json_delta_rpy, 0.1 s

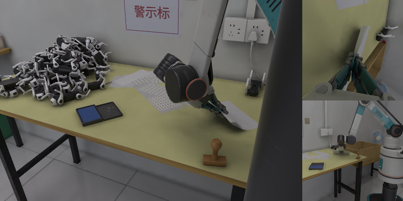R 564 -150 36, 1 -72 -69, 1 -69 72, 2. Camera -78 297 487, 84 -27 -48, -32 -95 -3

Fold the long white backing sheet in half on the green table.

{"arm": {"position": {"x": 0.2, "y": 0.6, "z": -0.6}, "grip": 0.00}}
